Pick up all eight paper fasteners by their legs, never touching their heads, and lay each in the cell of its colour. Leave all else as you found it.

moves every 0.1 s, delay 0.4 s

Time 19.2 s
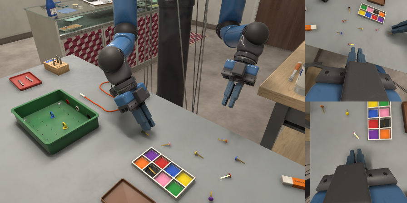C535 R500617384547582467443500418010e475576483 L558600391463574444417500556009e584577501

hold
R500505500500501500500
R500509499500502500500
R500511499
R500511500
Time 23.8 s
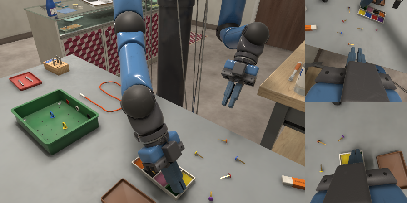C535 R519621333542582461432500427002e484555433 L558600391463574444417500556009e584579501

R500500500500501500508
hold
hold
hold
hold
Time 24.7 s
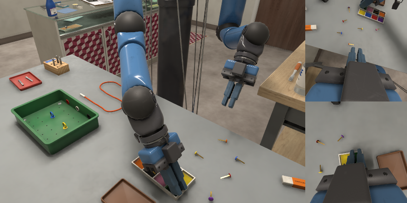C535 R519621333542582460431500427010e484555434 L558600391463574444417500556009e584579501

R519484510500498500500
R531489515500497500500
R540493519500496500500
R544497522500496500500
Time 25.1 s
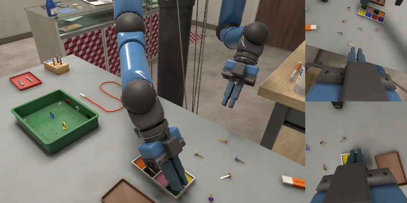C535 R520616333542582460431500427010e484556435 L558600391463574444417500556009e584579501

R545499522500496500500
R544502522501496500500
R543504521500497499500
R542506521500497499500
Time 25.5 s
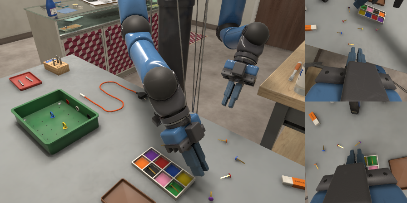C535 R534612340543582462435499424010e489559439 L558600391463574444417500556009e584579501

R541508520500497500500
R532508515500498500500
R521507511500498500500
R510504505
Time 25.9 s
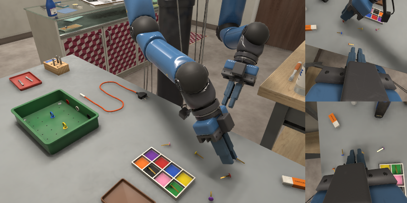C535 R554613350546582465439500421010e496561444 L558600391463574444417500556009e584579501

R503503502
R501501501
hold
hold
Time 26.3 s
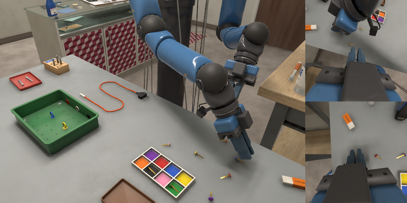C535 R567616356546582466442500419010e501561446 L558600391463574444417500556009e584579501

R500504500
R500508499
R500510499
R499510500
R499508500
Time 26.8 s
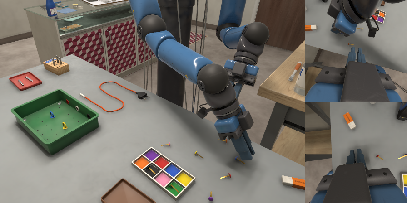C535 R567617357547582467442500419010e502561446 L558600391463574444417500556009e584579501

R500505500
hold
hold
R500500500500499500490
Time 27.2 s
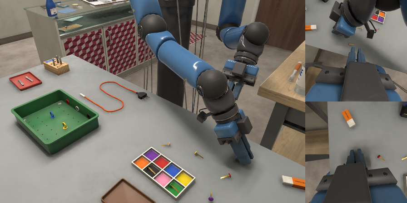C535 R567621356547582467442500419010e502560446 L558600391463574444417500556009e584579501

hold
hold
hold
R500499500
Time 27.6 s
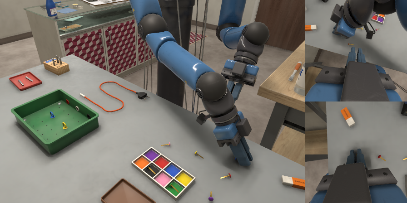C535 R567622356547582466442500419010e502560445 L558600391463574444417500556009e584579501

R500491500
R499483500
R491481499500501500500
R482482497500502500500
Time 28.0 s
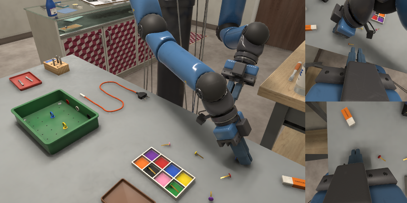C535 R567622356547582467443500418002e502560445 L558600391463574444417500556009e584579501

R470486494500503500500
R460491492500504500500
R456495491500504500500
R456498491500504500500
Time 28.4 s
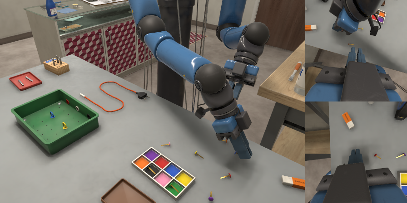C535 R564616356547582466442500419002e501561446 L558600391463574444417500556009e584579501

R456500491500504500500
R456502491500503500500
R457504491500503500500
R459506492500503500500
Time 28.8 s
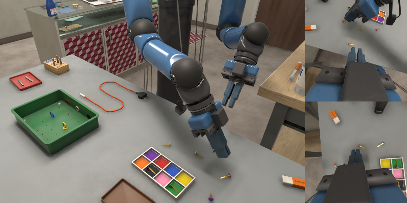C535 R544612352544582463436500423002e492565449 L558600391463574444417500556009e584579501

R468507494500503500500
R479507496
R489504497
R496502499500500501500
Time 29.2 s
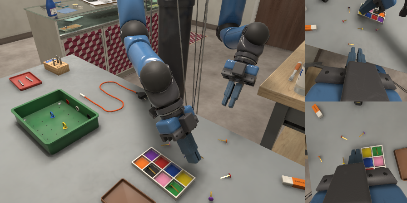C535 R527613348543582461433500426002e486566449 L558600391463574444417500556009e584579501

R499501500
hold
hold
R500503500
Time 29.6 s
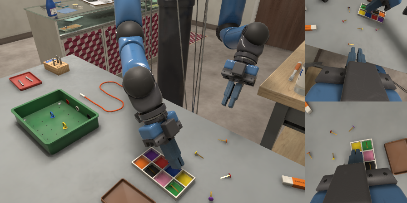C535 R519616347542582461432500427002e482567449 L558600391463574444417500556009e584579501

R500507500
R500509500
R500510500
R500507500
R500504500
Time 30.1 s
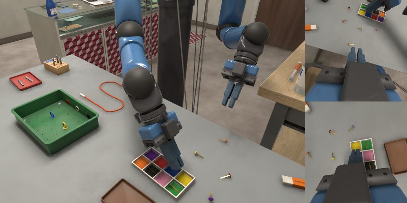C535 R519617347542582461432500427002e483566449 L558600391463574444417500556009e584579501

R500502500
hold
hold
R500500500500500500510
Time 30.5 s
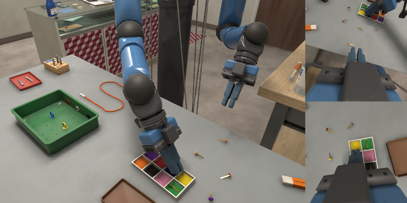C535 R519621346542582461432500427002e483566448 L558600391463574444417500556009e584579501

R500500500500500500508
hold
hold
R500494501
R500486501
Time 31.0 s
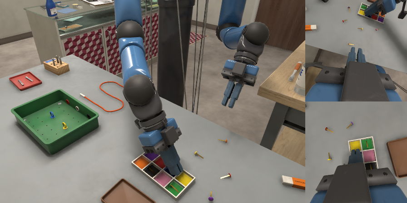C535 R519621346542582461432500427002e483566448 L558600391463574444417500556009e584579501

R503481503
R509481506500499500500
R517486512500497500500
R527492518500495500500
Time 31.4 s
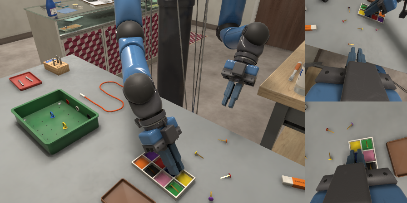C535 R519619346542582461432500427010e483566448 L558600391463574444417500556009e584579501

R532499523500495500500
R533506524500495500500
R528509519500495499500
R519510513
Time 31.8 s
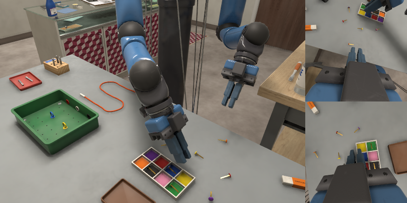C535 R524612350543582462434500425010e484567451 L558600391463574444417500556009e584579501

R510508508500499500500
R504505504
hold
hold
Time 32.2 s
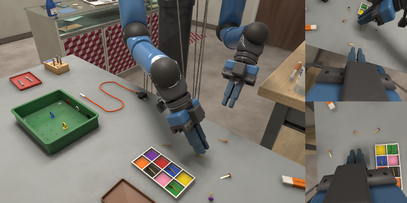C535 R537615360546582465440500420010e487570456 L558600391463574444417500556009e584579501

hold
R500504500
R500509499
R500510499
R500510499
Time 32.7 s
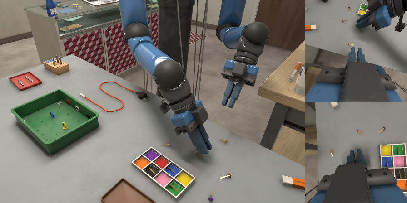C535 R539617361546582465440500420010e488570458 L558600391463574444417500556009e584579501

R500508500
R500505500
hold
hold
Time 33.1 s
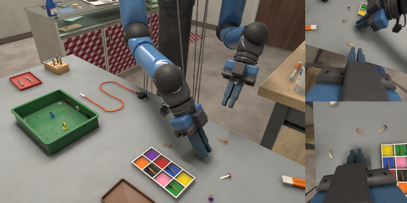C535 R539620361546582465440500420010e488570457 L558600391463574444417500556009e584579501

R500500500500500500490
hold
hold
hold
hold
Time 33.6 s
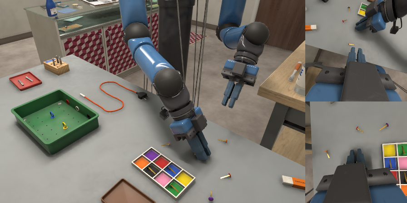C535 R539622361546582465440500420010e488570457 L558600391463574444417500556009e584579501

hold
R500499500
R500491500
R499483499
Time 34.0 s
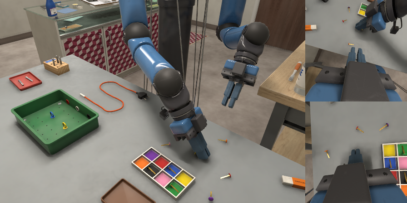C535 R539622361546582465440500420002e488570457 L558600391463574444417500556009e584579501

R496480495501501500500
R493481489500502500500
R486486479500504500500
R480492470500505500500
R478498467500505500500
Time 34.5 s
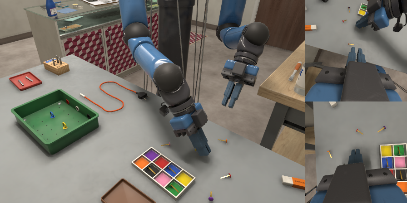C535 R539618360546582465440500420002e488570457 L558600391463574444417500556009e584579501

R479504468500505500500
R484507476
R490507485500502500500
R495504493
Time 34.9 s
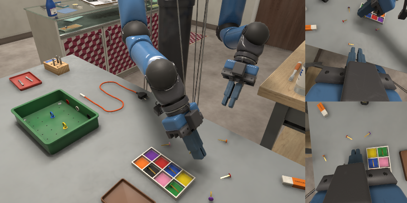C535 R532612350544582463435500424002e487567451 L558600391463574444417500556009e584579501

R498502498
hold
R500500500
hold
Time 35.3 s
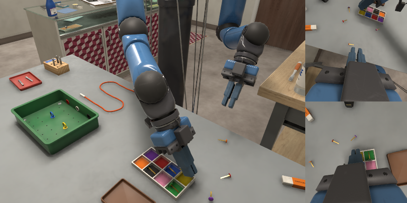C535 R526615340542582461432501427002e486561441 L558600391463574444417500556009e584579501

hold
R500503500
R500507500
R500510500
R500510500
R500507500
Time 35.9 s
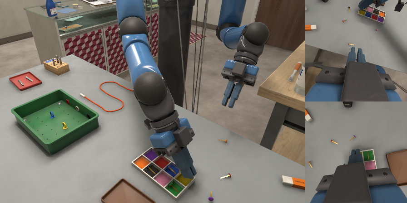C535 R526616340542582461432500427002e486561441 L558600391463574444417500556009e584579501

R500504500
hold
hold
hold
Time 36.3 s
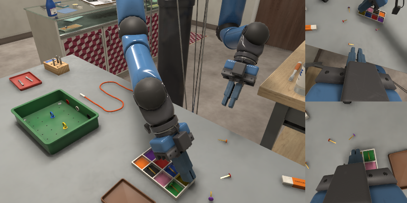C535 R526620340542582461432501427002e486561441 L558600391463574444417500556009e584579501

R500500500500500500510
R500500500500500500508
hold
hold
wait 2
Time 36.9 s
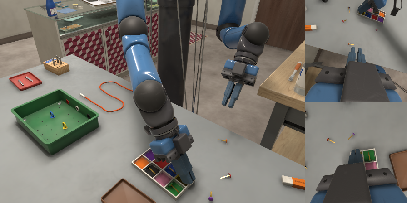C535 R526621340542582461432500427002e486561441 L558600391463574444417500556009e584579501

R500494500 L499502498500503500500
R500486500 L498506495500506500500
R497481498500501500500 L497509492501512499500
R492479495500503500500 L496510492501518499500
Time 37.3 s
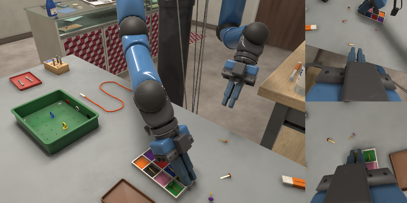C535 R526621340542582461432500427010e486561440 L558600391463574444417500556009e584579501

R484481489500506500500 L495510492501523499500
R475483483500509500500 L495510493502527498500
R468485479500510500500 L495509493502529497500
R465488477500510500500 L495509494501529498500
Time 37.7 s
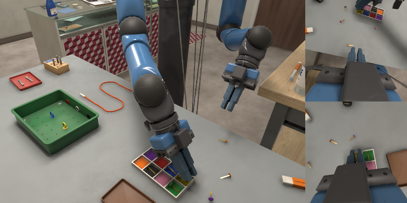C535 R525616340542582461431500427010e486561441 L557603389458575449423500564009e583579496

R465490477500510500500 L496508495501529498500
R465490478500509500500 L497507496501529497500
R470490482500506501500 L498507496500529497500
R479492487500503501500 L498508496500529498500
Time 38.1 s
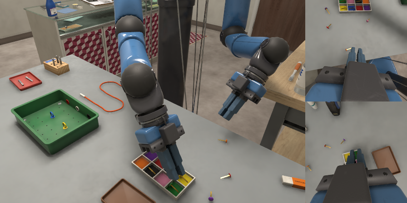C535 R515608333537582456423500436010e483559438 L555608386444577471454500589009e584578481

R488495492 L498508496500529498500
R494497496500501500500 L498508496499529497500
R498499499 L498508496499525497500
L499506497499518498500
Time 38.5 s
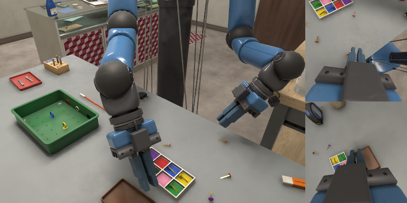C535 R500604323531582452415500447010e479554432 L554611384439579498497500600009e585574464

L499504498499511499500
R500499501 L500503498500505499500
L500502499500502500500
hold
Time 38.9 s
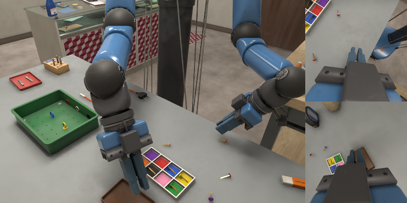C535 R496602321530582451415500448010e477552429 L553615382446581523539500592009e584566448

hold
L500504500
L500508500
L500510499
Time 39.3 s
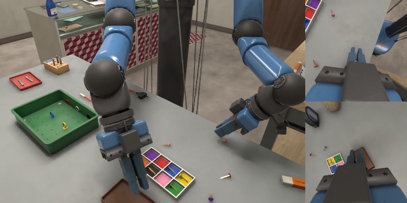C535 R496602321530582451415500448010e477552429 L552617381450582529549500587009e583564444

L500511499
L500509500
L500505501
hold
